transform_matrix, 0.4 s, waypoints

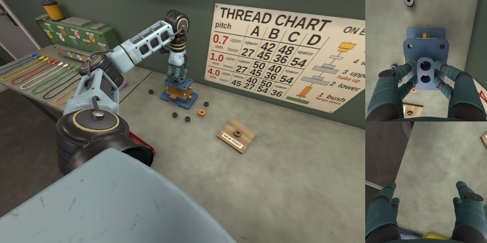R 376 -248 269, -2 0 -100, 66 75 -1, 112, tips 19 -66 131, 19 66 131, -19 66 131, -19 -66 131. L 474 476 124, 0 0 -100, 95 30 0, 27, tips 18 21 130, 19 -23 131, -19 -22 131, -19 21 131. Base. Head 47 52. Camera 106 57 515, 41 44 -80, 73 -68 0
right matrix: -0.754 0.656 -0.015 0.376 0.656 0.755 0.004 -0.248 0.014 -0.007 -1.000 0.269; gripper: 0.112; thumb: 0.019 -0.066 0.131; index: 0.019 0.066 0.131; middle: -0.019 0.066 0.131; ring: -0.019 -0.066 0.131
left matrix: -0.301 0.954 0.002 0.474 0.954 0.301 0.000 0.476 -0.001 0.002 -1.000 0.124; gripper: 0.027; thumb: 0.018 0.021 0.130; index: 0.019 -0.023 0.131; middle: -0.019 -0.022 0.131; ring: -0.019 0.021 0.131
base: 0.000 0.000 0.000
head: 0.816 0.916

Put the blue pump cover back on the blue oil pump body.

right matrix: -0.754 0.656 -0.015 0.376 0.656 0.754 0.005 -0.249 0.015 -0.006 -1.000 0.270
left matrix: -0.301 0.954 0.003 0.473 0.954 0.301 0.001 0.476 0.000 0.004 -1.000 0.115; gripper: 0.012; thumb: 0.018 -0.002 0.120; index: 0.019 0.015 0.109; middle: -0.019 0.016 0.110; ring: -0.019 -0.017 0.110
